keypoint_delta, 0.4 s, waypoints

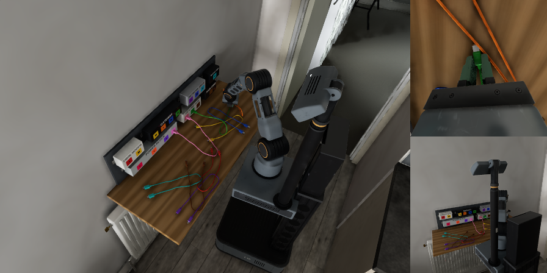R 164 1180 1286, 9 90 42, 98 0 -21, 14. Base. Camera 2099, 0 76 65, 100 0 0

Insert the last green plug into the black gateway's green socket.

R502497500513500496486500502 B500500500
